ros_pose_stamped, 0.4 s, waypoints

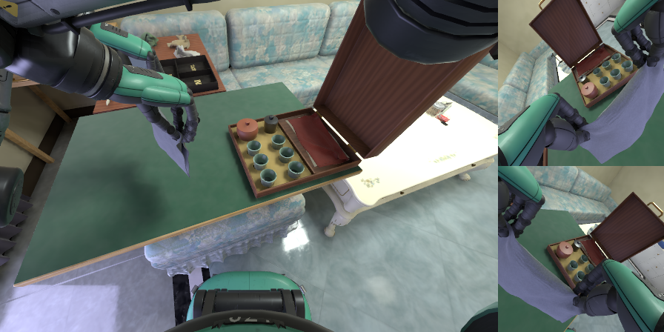R 411 146 993, 1 -1 -100, 71 -70 1, 0, tips 14 39 125, 22 52 126, 4 53 126, -12 47 122, -28 49 110. L 555 246 990, 0 -1 -100, -36 93 -1, 0, tips 15 -38 126, 22 -51 126, 4 -53 127, -13 -47 122, -28 -49 109. Base. Head 0 42. Camera 167 12 1213, 59 -1 -81, 0 -100 1
right_pose: {position: {x: 0.4109, y: 0.1463, z: 0.9930}, orientation: {x: 0.923, y: 0.385, z: 0.003, w: 0.004}}
right_gripper: {position: 0.0000}
right_thumb: {thumb_x: 0.0137, thumb_y: 0.0393, thumb_z: 0.1253}
right_index: {index_x: 0.0222, index_y: 0.0525, index_z: 0.1263}
right_middle: {middle_x: 0.0043, middle_y: 0.0527, middle_z: 0.1262}
right_ring: {ring_x: -0.0124, ring_y: 0.0474, ring_z: 0.1218}
right_little: {little_x: -0.0280, little_y: 0.0492, little_z: 0.1095}
left_pose: {position: {x: 0.5549, y: 0.2461, z: 0.9901}, orientation: {x: 0.182, y: -0.983, z: 0.004, w: 0.000}}
left_gripper: {position: 0.0000}
left_thumb: {thumb_x: 0.0148, thumb_y: -0.0377, thumb_z: 0.1256}
left_index: {index_x: 0.0217, index_y: -0.0513, index_z: 0.1260}
left_middle: {middle_x: 0.0039, middle_y: -0.0532, middle_z: 0.1268}
left_ring: {ring_x: -0.0128, ring_y: -0.0473, ring_z: 0.1220}
left_little: {little_x: -0.0276, little_y: -0.0491, little_z: 0.1093}
base: {forward: 0.0000, left: 0.0000, turn_left: 0.000}
head: {pan: -0.001, tilt: 0.733}

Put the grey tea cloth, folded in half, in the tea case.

right_pose: {position: {x: 0.4147, y: 0.1363, z: 0.9935}, orientation: {x: 0.923, y: 0.385, z: 0.003, w: -0.002}}
right_gripper: {position: 0.0005}
right_thumb: {thumb_x: 0.0164, thumb_y: 0.0606, thumb_z: 0.1176}
right_index: {index_x: 0.0201, index_y: 0.0394, index_z: 0.1212}
right_middle: {middle_x: 0.0047, middle_y: 0.0459, middle_z: 0.1227}
right_ring: {ring_x: -0.0123, ring_y: 0.0470, ring_z: 0.1216}
left_pose: {position: {x: 0.5583, y: 0.2362, z: 0.9905}, orientation: {x: 0.181, y: -0.983, z: -0.002, w: 0.001}}
left_thumb: {thumb_x: 0.0171, thumb_y: -0.0599, thumb_z: 0.1166}
left_index: {index_x: 0.0199, index_y: -0.0387, index_z: 0.1211}
left_middle: {middle_x: 0.0045, middle_y: -0.0451, middle_z: 0.1230}
left_ring: {ring_x: -0.0128, ring_y: -0.0481, ring_z: 0.1221}
left_little: {little_x: -0.0280, little_y: -0.0496, little_z: 0.1093}
base: {forward: 0.0386, left: -0.0883, turn_left: -0.143}
head: {pan: 0.001, tilt: 0.734}
